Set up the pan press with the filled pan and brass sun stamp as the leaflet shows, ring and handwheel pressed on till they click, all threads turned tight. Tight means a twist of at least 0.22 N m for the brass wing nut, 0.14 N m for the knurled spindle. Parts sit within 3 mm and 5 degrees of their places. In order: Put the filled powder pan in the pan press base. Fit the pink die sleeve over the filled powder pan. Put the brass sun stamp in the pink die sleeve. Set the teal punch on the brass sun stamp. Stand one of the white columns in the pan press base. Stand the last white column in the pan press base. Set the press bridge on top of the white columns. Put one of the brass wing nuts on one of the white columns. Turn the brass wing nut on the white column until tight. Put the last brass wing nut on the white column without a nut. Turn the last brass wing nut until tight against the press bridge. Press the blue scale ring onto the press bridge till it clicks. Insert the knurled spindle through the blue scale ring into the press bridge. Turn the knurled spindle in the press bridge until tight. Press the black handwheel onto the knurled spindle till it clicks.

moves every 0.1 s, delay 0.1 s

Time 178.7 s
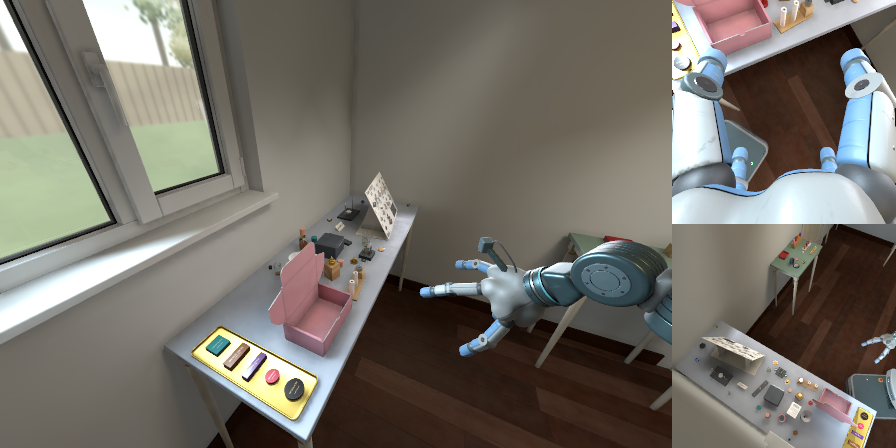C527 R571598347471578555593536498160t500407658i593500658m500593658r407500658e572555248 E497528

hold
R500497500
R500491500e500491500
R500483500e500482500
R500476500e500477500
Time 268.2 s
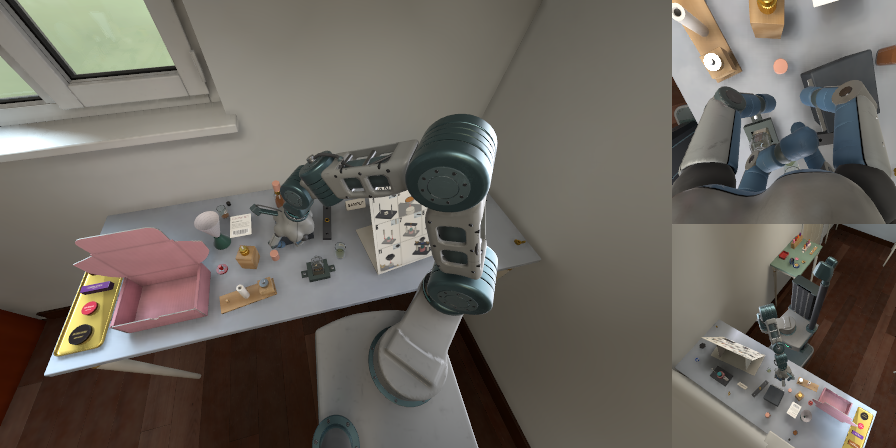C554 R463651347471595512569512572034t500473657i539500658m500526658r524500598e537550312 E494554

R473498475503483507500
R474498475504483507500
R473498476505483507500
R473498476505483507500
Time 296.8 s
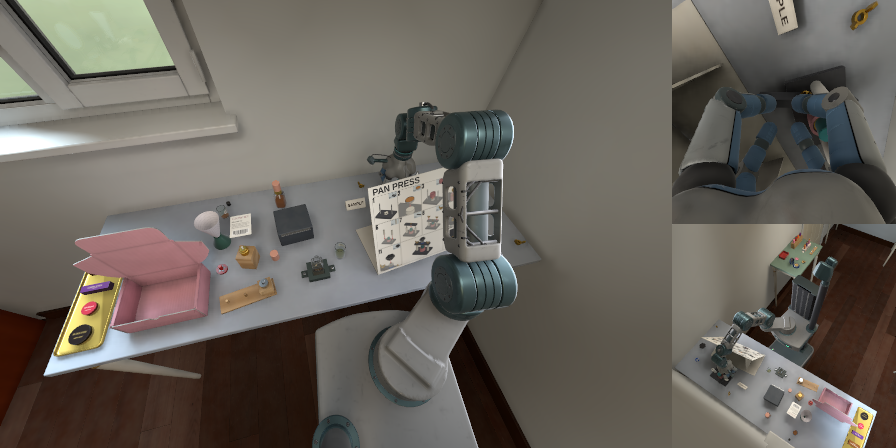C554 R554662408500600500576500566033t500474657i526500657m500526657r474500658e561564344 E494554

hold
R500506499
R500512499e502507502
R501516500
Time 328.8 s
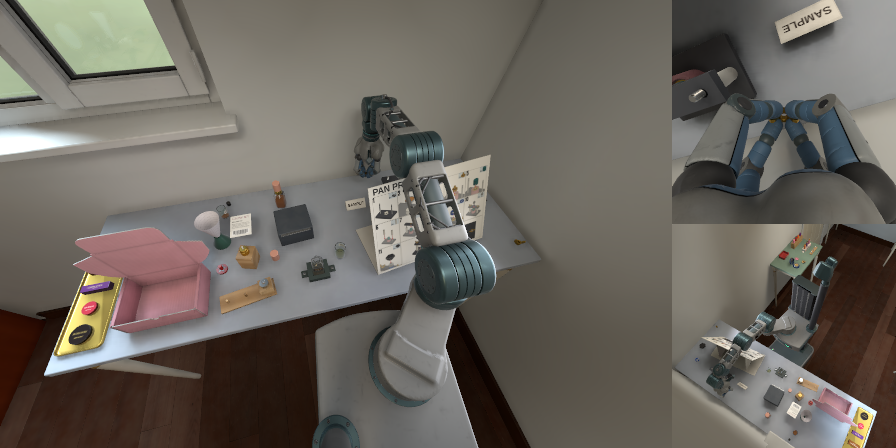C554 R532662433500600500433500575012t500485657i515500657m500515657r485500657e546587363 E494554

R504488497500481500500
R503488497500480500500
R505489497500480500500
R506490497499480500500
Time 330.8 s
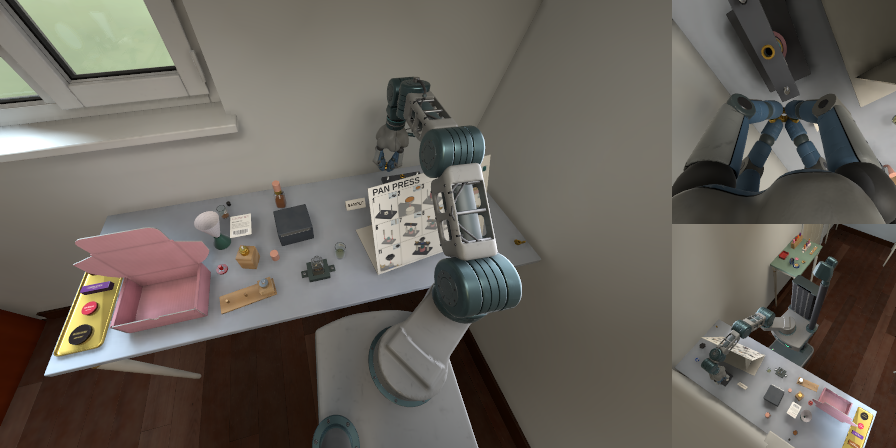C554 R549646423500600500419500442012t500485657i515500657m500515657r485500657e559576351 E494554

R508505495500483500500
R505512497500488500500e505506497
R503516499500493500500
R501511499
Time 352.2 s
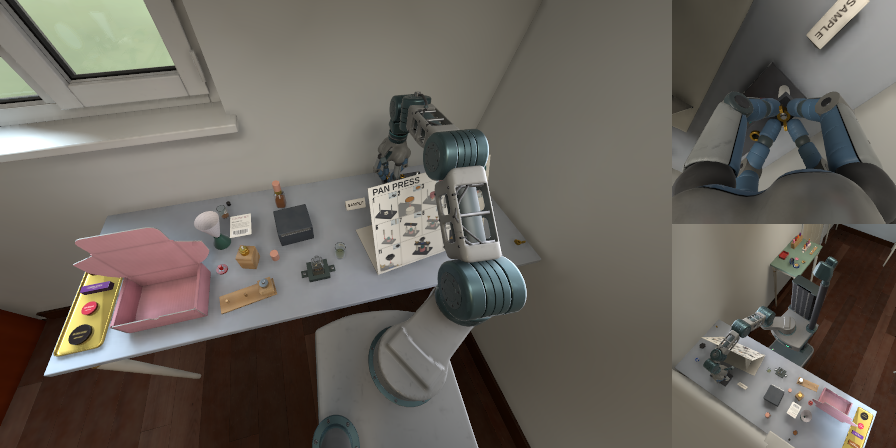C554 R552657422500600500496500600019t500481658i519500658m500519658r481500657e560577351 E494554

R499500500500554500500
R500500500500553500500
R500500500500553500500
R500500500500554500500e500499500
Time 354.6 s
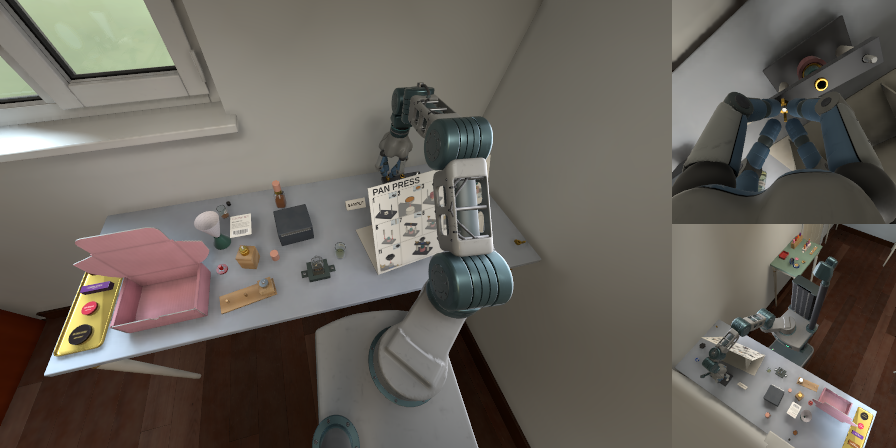C554 R551652422499600500554500416016t500482658i519500658m500517657r481500657e559571351 E494554

R500500500500446500500
R500500500500446500500
R499500500500446500500e501504499
R500500500500446500500
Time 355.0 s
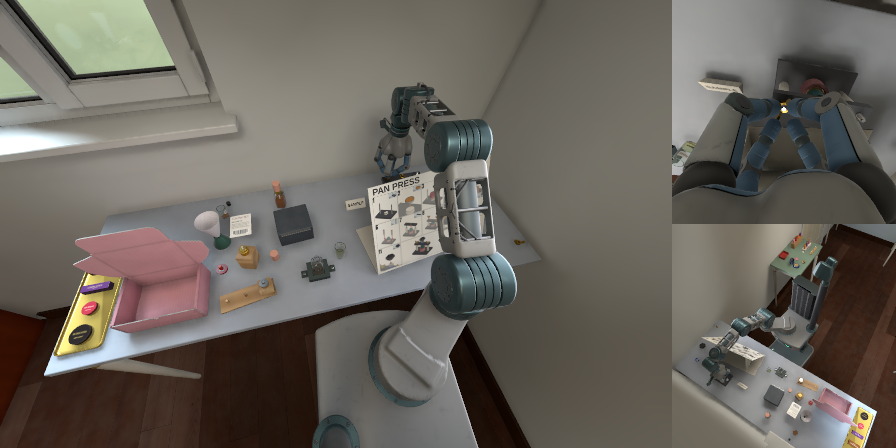C554 R551652422500600500598500478017t500482658i519500658m500518657r481500657e559573351 E494554

R501500499500446500500
R500500500501446500500e502504499
R500500500500446500500
R501500500500446500500
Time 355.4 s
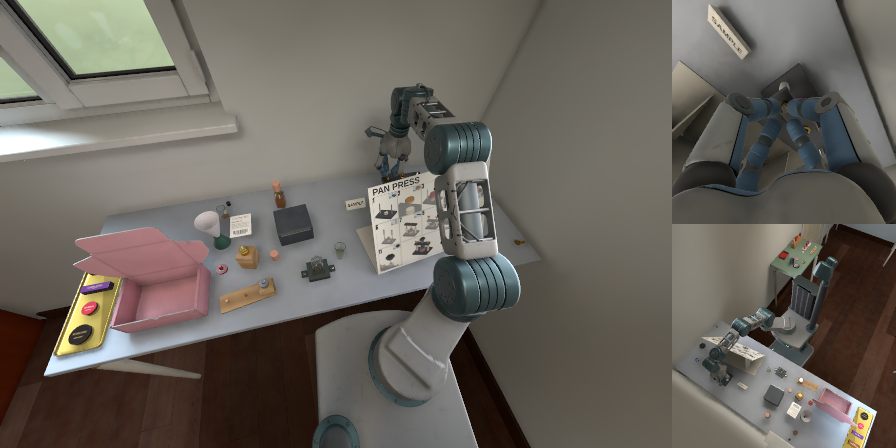C554 R552652422500600500579500562017t500482658i519500658m500518657r481500657e560575351 E494554

R500500500500446500500
R499500500500446500500e501505500
R500499500500446500500
R501500500500446500500
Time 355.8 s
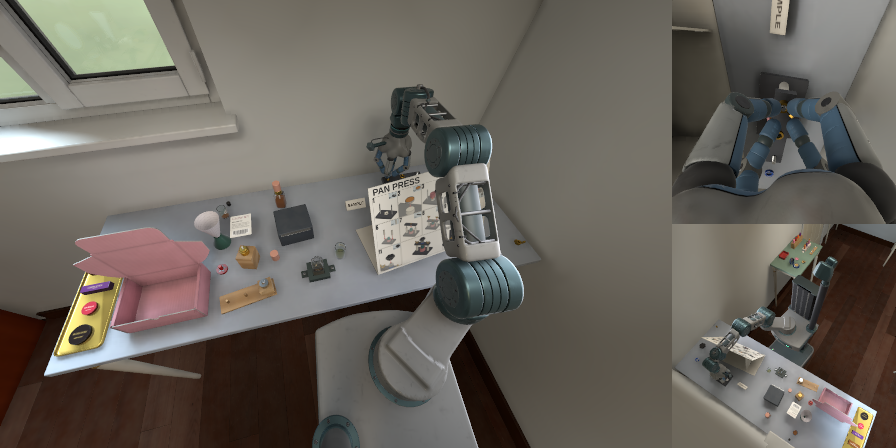C554 R551652422500600500522500598017t500482658i519500658m500518657r481500657e561576351 E494554

R500500500500446500500e501504501
R499500500500446500500
R500500500500446500500
R500500500500446500500e501504500
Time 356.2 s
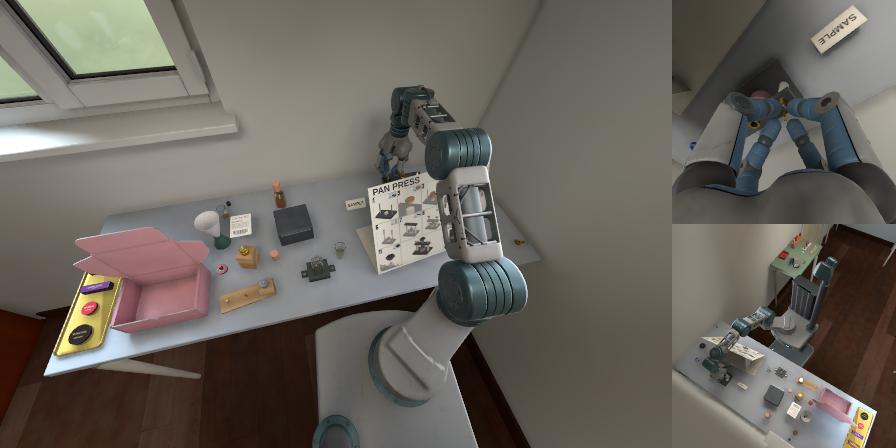C554 R551651422500600500438500579017t500482658i519500658m500518657r481500657e561577351 E494554

R500500500500446500500
R500500500500446500500
R500500500500446500500
R500500500500446500500e501505500
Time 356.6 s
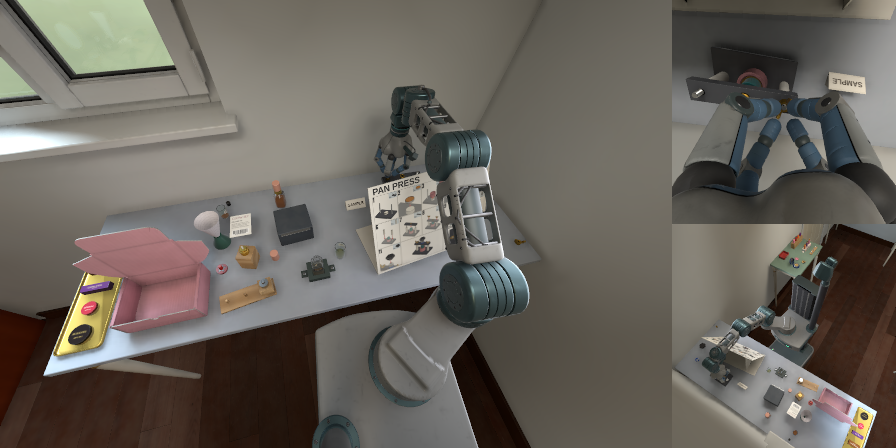C554 R552651422499600500401500512017t500482658i519500658m500518657r481500657e561578351 E494554

R500501500500450500500
R500507499501468500500
R499513500501487500500
R500513500
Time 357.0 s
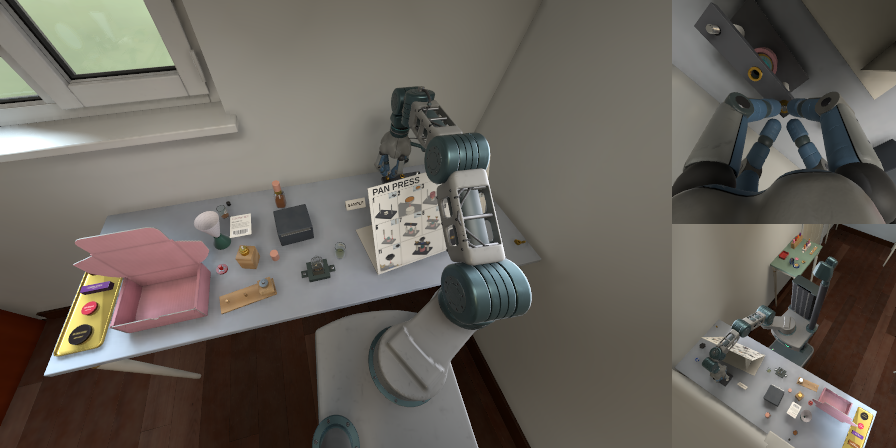C554 R551653422500600500406500465017t500482658i519500658m500518657r481500657e562580351 E494554

R501510500500504500500
R500506500500523500500
R499502500500543500500e499501502
R500500500500553500500
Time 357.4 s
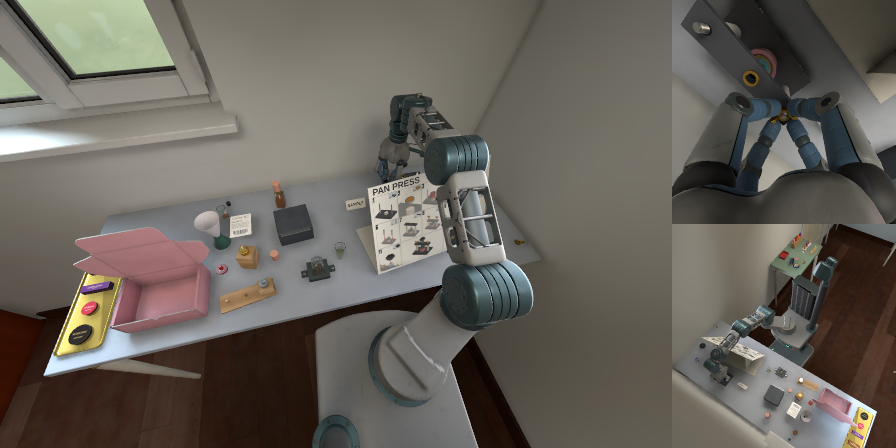C554 R552657422500600500401500485017t500482658i519500658m500518657r481500657e562581351 E494554

R500500500500555500500
R500500500500555500500r501500500
R500500500499555500500e500500501
R500500500499555500500i499500499
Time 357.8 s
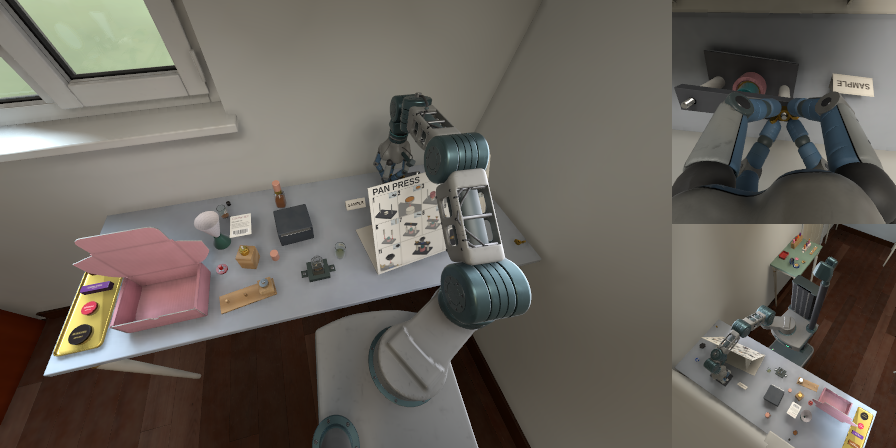C554 R552657422500600500420500560017t500482658i519500658m500518657r481500658e561580351 E494554

R500500500500555500500
R499500500500555500500i498500499
R500500500500555500500e500498499
R500500500500555500500
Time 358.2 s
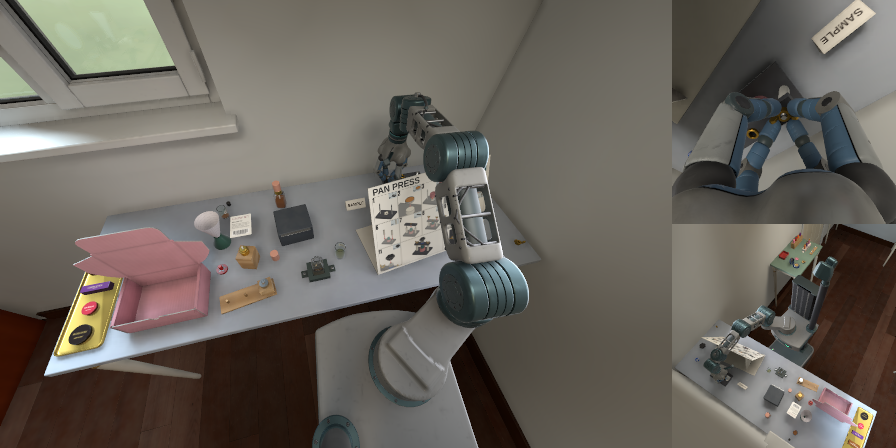C554 R551657422500600500487500599017t500482658i519500657m500518657r481500658e561579351 E494554

R500500500500555500500
R500500500500555500500r502500499
R500500500500555500500i499500500e500499500
R500500500500555500500
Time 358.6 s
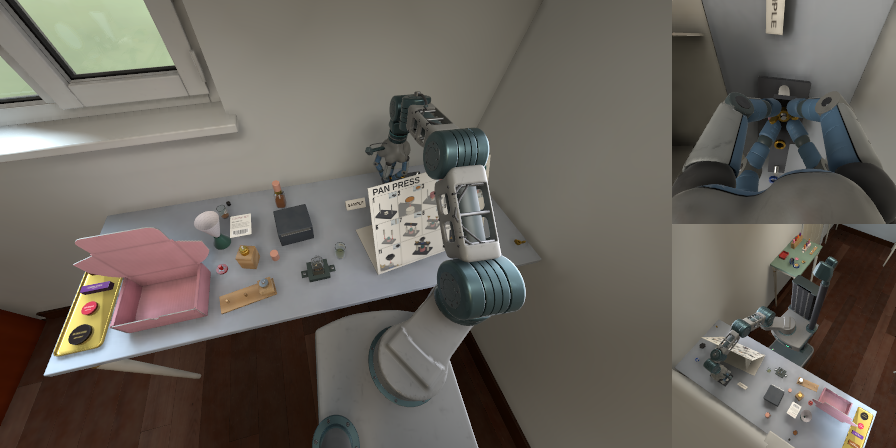C554 R552657422500600500569500572017t500482658i519500657m500518657r481500658e560577352 E494554

R500500500500555500500
R500500500500555500500
R500500500500555500500
R500499500500555500500r502500499e500499500
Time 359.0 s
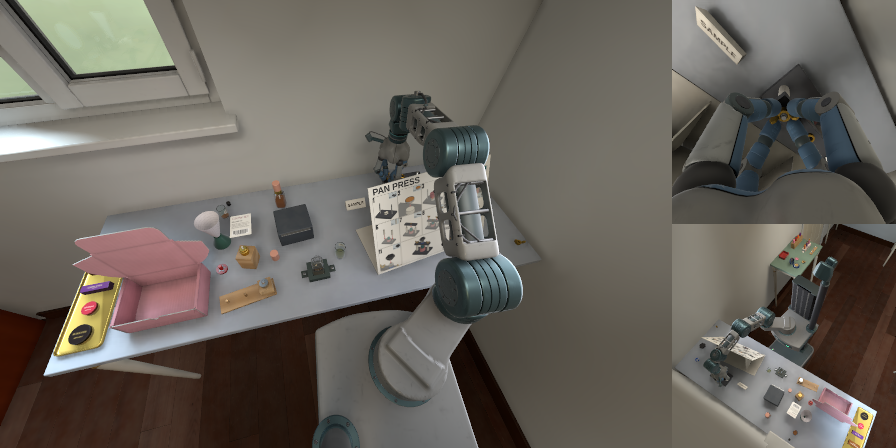C554 R552657422500600500599500511017t500482658i519500658m500518657r481500658e560575352 E494554

R499500500500555500500
R500500500500555500500
R500499500500555500500
R500499500500555500500e500498500
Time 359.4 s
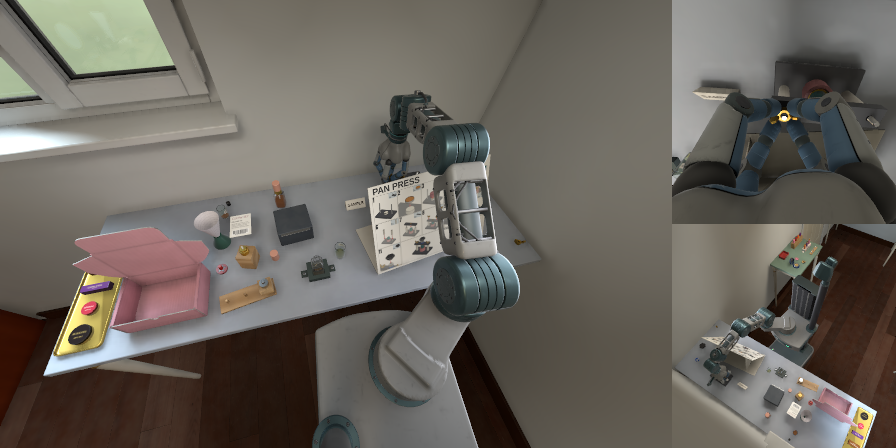C554 R552657422500600500570500429017t500482658i519500658m500518657r481500657e559574352 E494554

R500500500500551500500
R500500500500533500500i498500499
R499500500500513500500
hold
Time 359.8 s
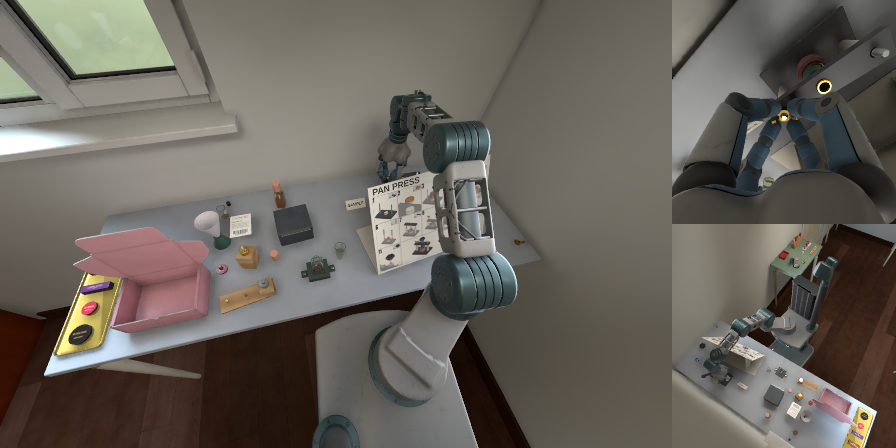C554 R552657422499600500529500404017t500482658i519500658m500518657r481500657e559574352 E494554

hold
R500494500
R500488500
R500486500
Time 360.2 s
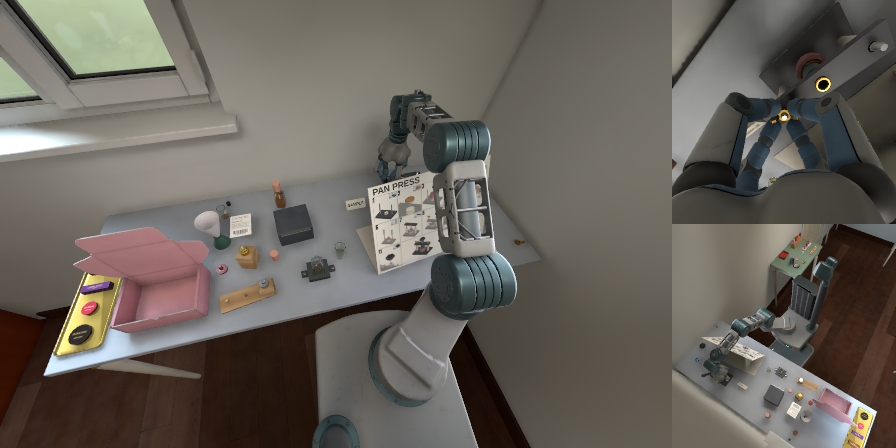C554 R551656422499600500528500404017t500482658i519500657m500518657r482500657e559573352 E494554

R500488500500497500500r502500500
R500494500500478500500i500500501r500500501
R500498500500458500500i501500500
R500500500500448500500i501500500r499500500e502505500
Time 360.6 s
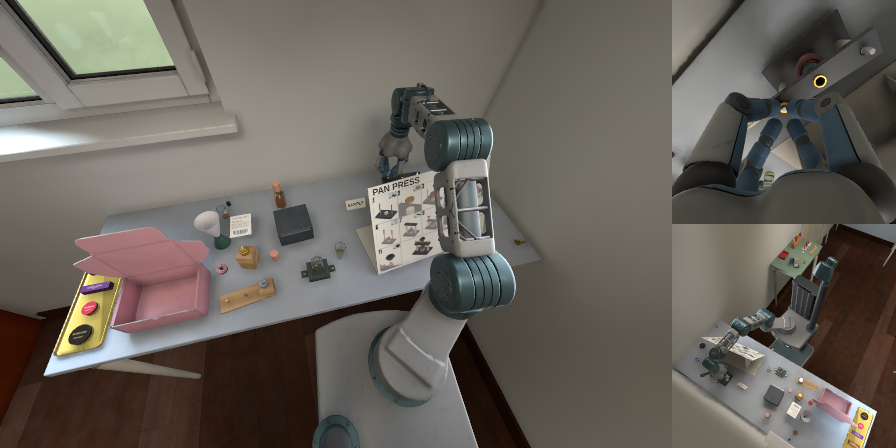C554 R551652422499600500548500412017t500482658i518500657m500518657r483500658e559572351 E494554

R500500500500446500500i501500500r499500500
R501500500500446500500
R500500500500446500500
R499500500500446500500e501505499
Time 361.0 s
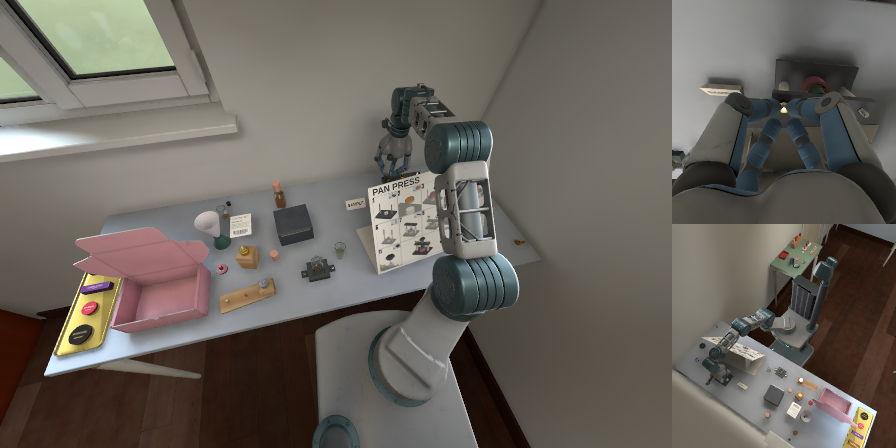C554 R552652422500600500596500471017t500482658i518500657m500518657r482500658e560574351 E494554

R500500500501446500500
R501500500500446500500
R500500500500446500500
R499500500500446500500e502506499
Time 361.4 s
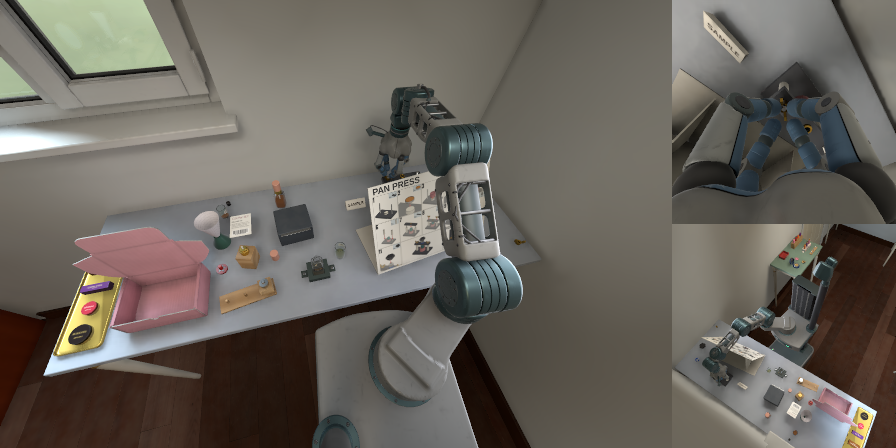C554 R551652422500600500583500556017t500482658i518500657m500518657r482500658e560575351 E494554

R500500500500446500500
R501500500500446500500
R500500500500446500500
R500500500500446500500
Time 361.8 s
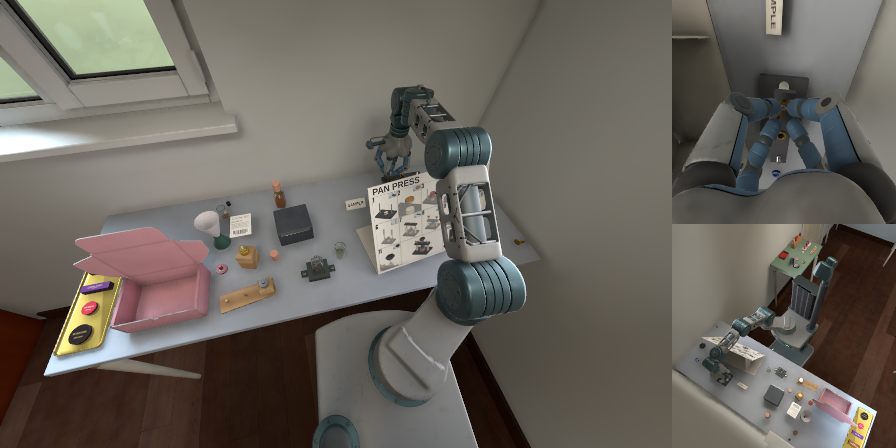C554 R551652422500600500529500596017t500482658i518500657m500518657r482500658e561576351 E494554

R500500499500446500500e501505501
R500500500500446500500
R500500500500446500500
R500500500500446500500
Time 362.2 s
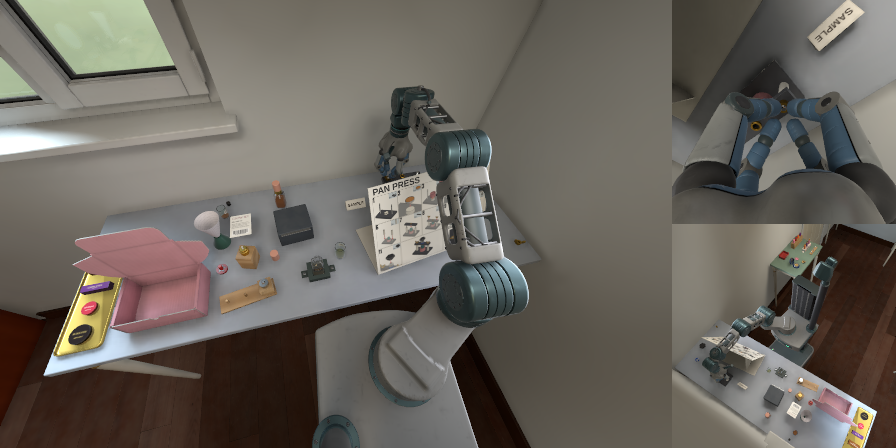C554 R552652422500600500453500588017t500482658i518500657m500518657r482500658e561578351 E494554

R500500500500446500500e501505500
R500500500500446500500
R500500500500446500500
R499499500500446500500
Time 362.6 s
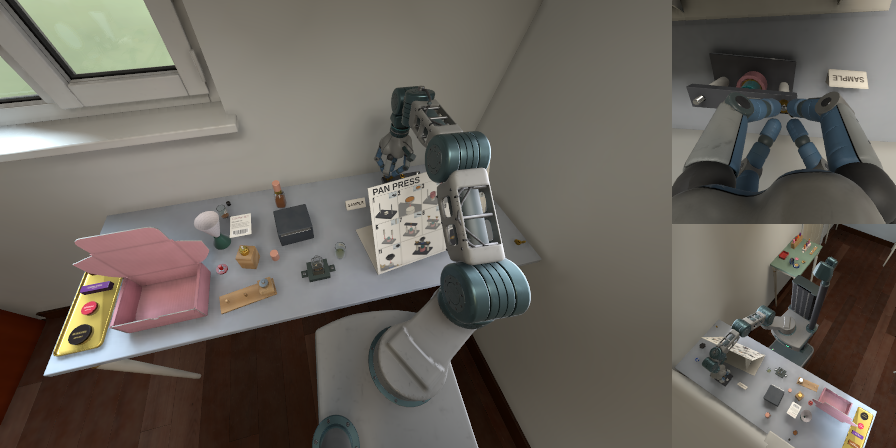C554 R552652422500600500404500529017t500482658i518500657m500518657r482500658e561579351 E494554

R499501500500450500500e501506498
R500507500501468500500
R501513500
R500513500500498500500
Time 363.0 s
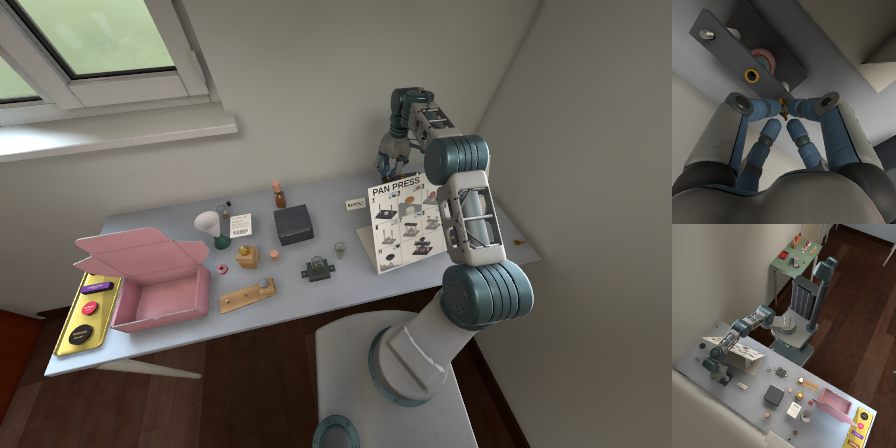C554 R552655422500600500404500472017t500482658i518500657m500518657r482500658e562582351 E494554

R499510500500504500500
R500506500500522500500t500500499
R501502500500542500500
R500500500500552500500
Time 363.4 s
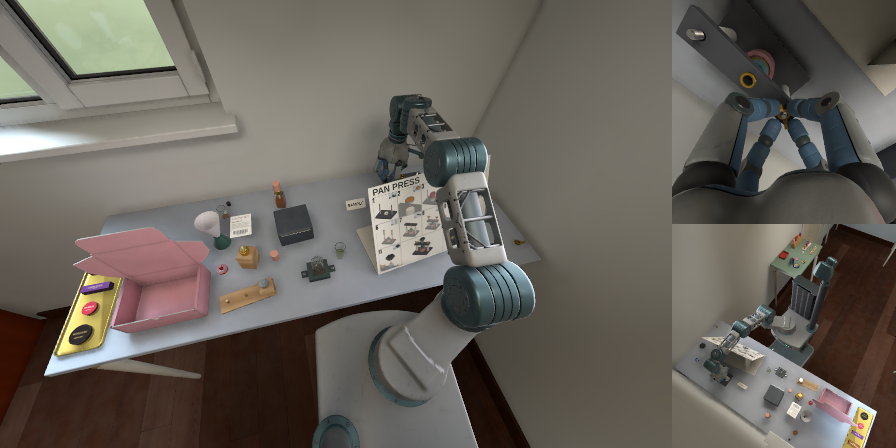C554 R551657422500600500400500492018t500482657i518500657m500519657r482500658e562582351 E494554

R500500500500554500500m500499500e499498501
R500500500500555500500
R500500500499555500500
R500500500499554500500e500499500
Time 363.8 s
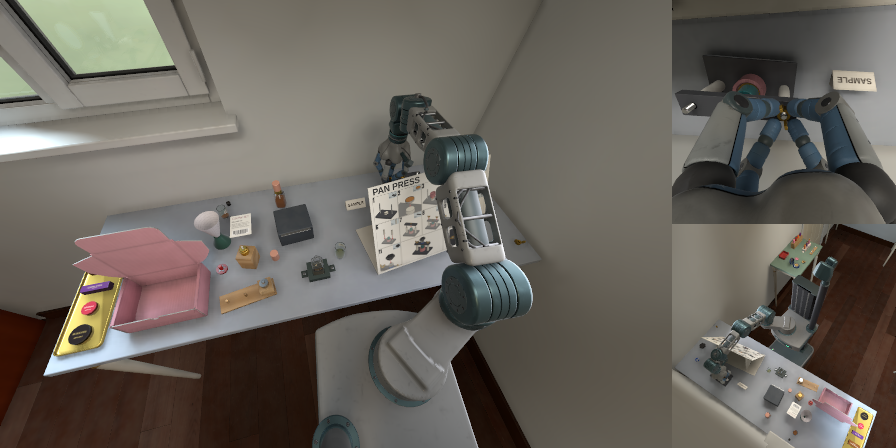C554 R552657422500600500431500572019t500481657i518500657m500519658r482500658e561580351 E494554

R500500500500554500500
R500500499500554500500m500499500
R499500500500554500500t500501500
R500500500500554500500e500499500
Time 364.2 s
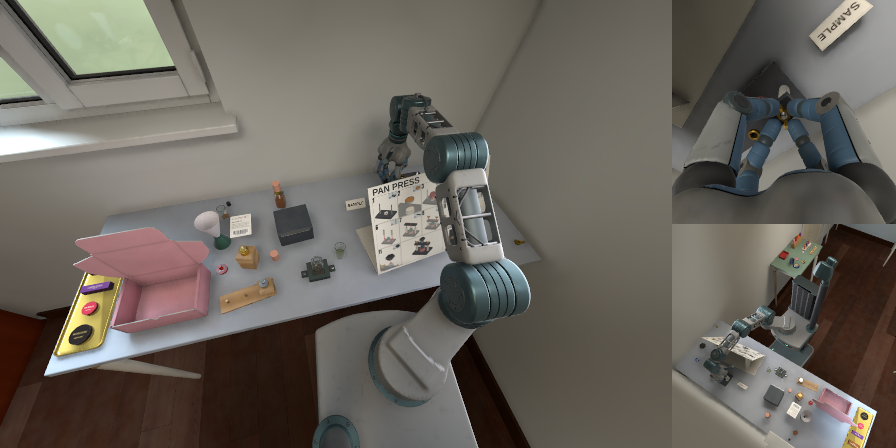C554 R552657422500600500492500600019t500481657i518500657m500519658r482500658e561579351 E494554

R500500500500555500500m500498499
R499500500500555500500
R499500500500551500500
R499500500500533500500m500497499
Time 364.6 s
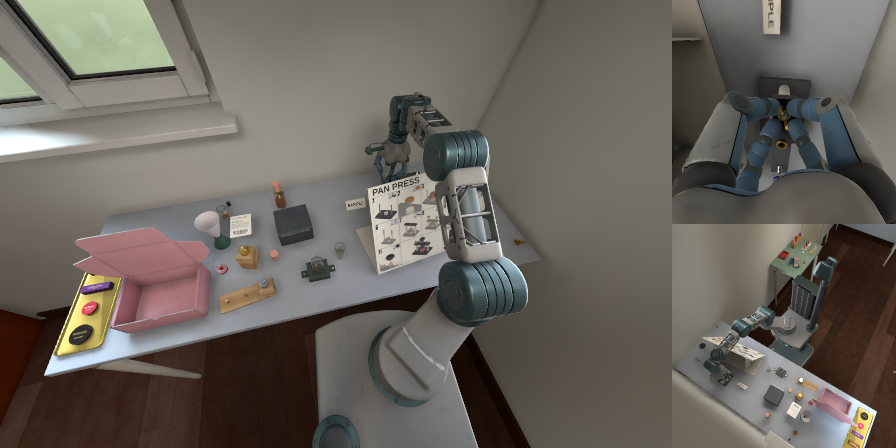C554 R551657422500600500565500576020t500481658i518500657m500520658r482500658e560578352 E494554

hold
Rt500502500m500495498
hold
hold
R500500501500504500500t500502499m500494497
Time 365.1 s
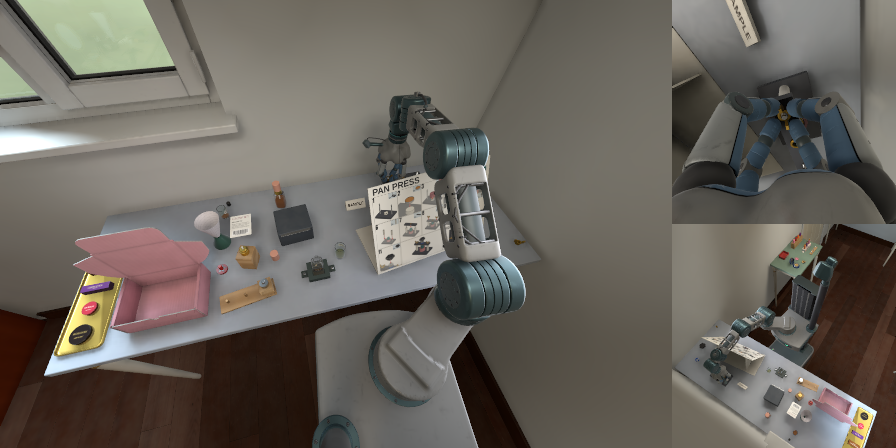C554 R551657422500600500578500563021t500481658i518500657m500521659r482500658e560577352 E494554

R500500501500507500500m500493497
R500500500500506500500
R499500500m500493497
Rt500503498
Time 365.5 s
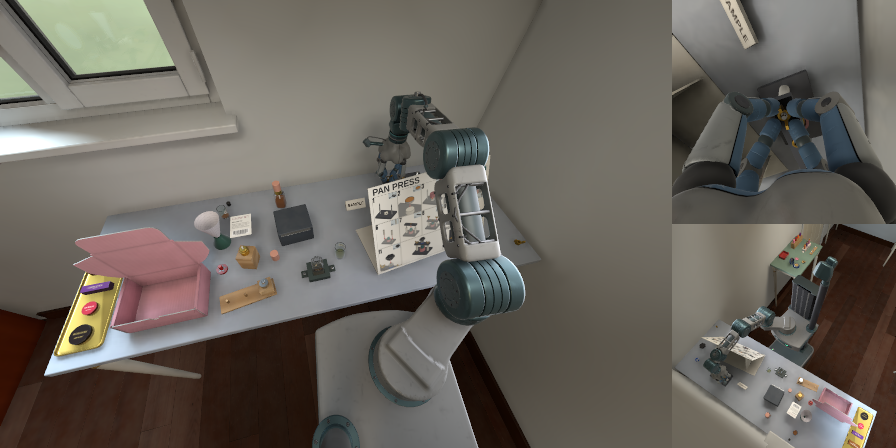C554 R552657422500600500581500558021t500481658i518500657m500520658r482500658e560577352 E494554

Rm500492496
hold
R499496500m500491496
R500488500
R500475498502501500500e502491491
R500461494506501501500m500490496e506481480
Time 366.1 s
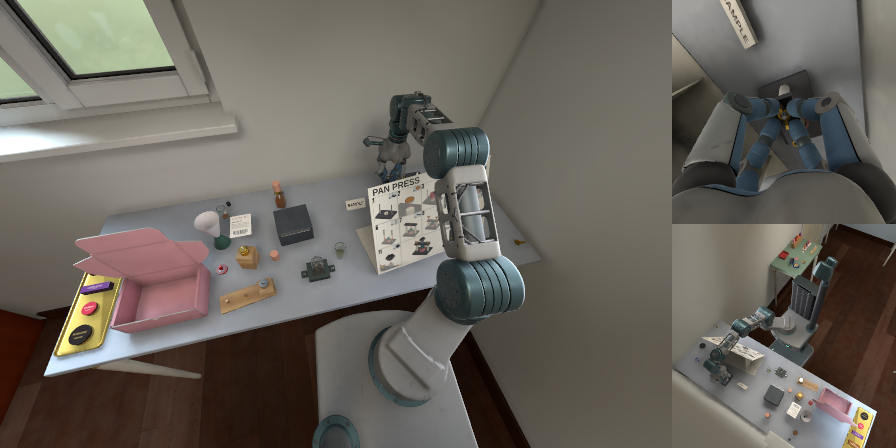C554 R551655421500600500581500558021t500480658i518500657m500520658r482500658e561575350 E494554

R501459488510501501500t500502500m500497499e509474466
R501462483514500501500t500499501m500504502e511470455
R500464480517500501500t500498501m500506502
R500465479518500501500m500505502
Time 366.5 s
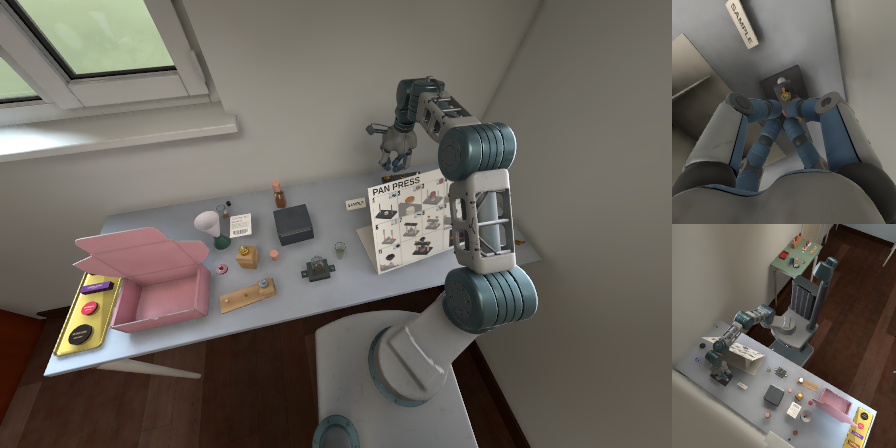C554 R551638417499599517582491557013t500483657i518500657m500515656r482500658e565563332 E494554

R500466480517500501500
R500467480517499501500
R500466480518499501500
R500466479518500501500
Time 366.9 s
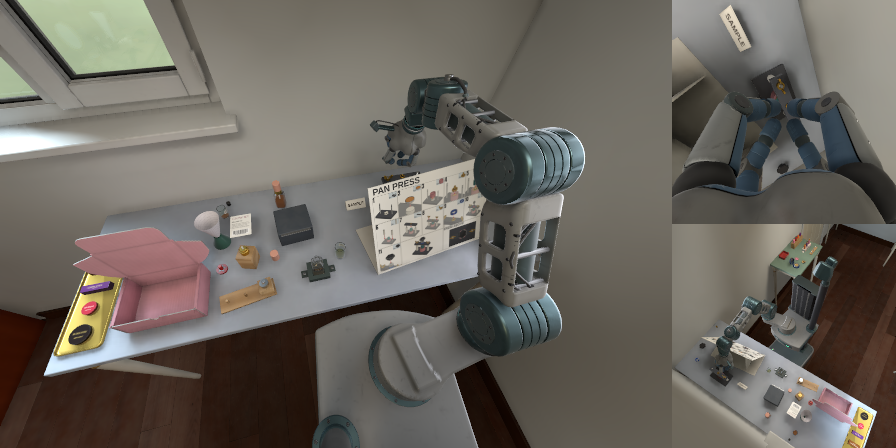C554 R551622408498589545582476552018t500482657i518500657m500518657r482500658e568553309 E494554

R500467480517500501500
R500467480517500501500
R500468481517499501500
R500470482516499500500
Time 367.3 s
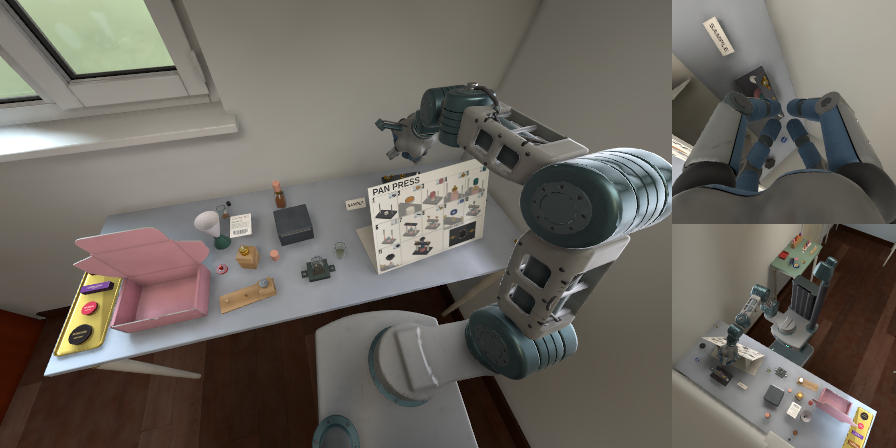C554 R551609401497577564582465546018t500482657i518500657m500518657r482500658e572547289 E494554

R500476486513500500500
R500483490509500500500
R500490495505500500500
R500496498
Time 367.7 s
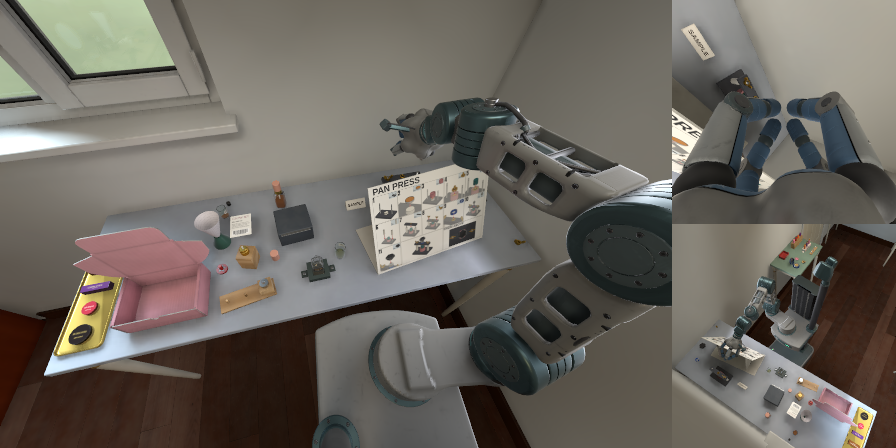C554 R551599396497564576582457539018t500482657i518500657m500518657r482500658e574545279 E494554

hold
hold
hold
B498500500
B491500499
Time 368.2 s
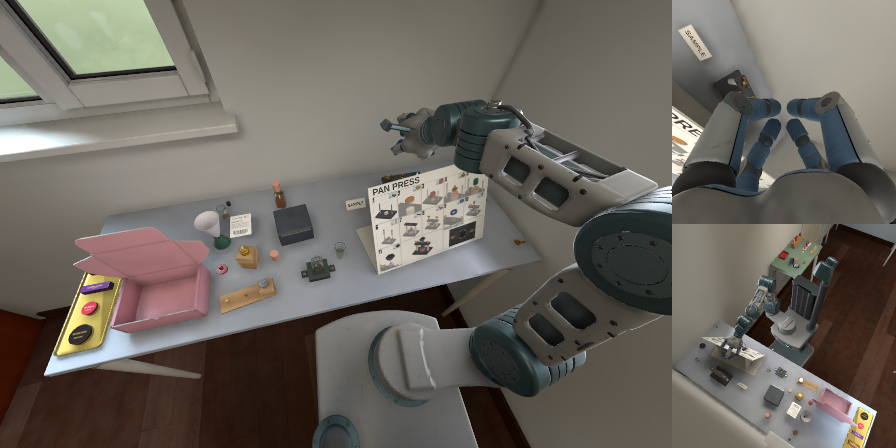C554 R551599396497564577582457539018t500482657i518500657m500518657r482500658e574545278 E494554

B482500497
B473500496
B464500495
B456500494
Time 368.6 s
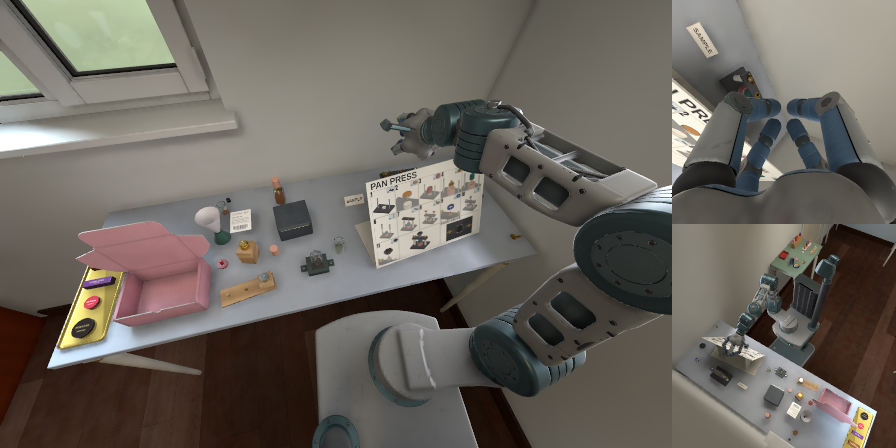C554 R551599396497564576582457539018t500482657i518500657m500518657r482500658e574545276 E494554

B449500492
B443501491
B439501491
B436501492
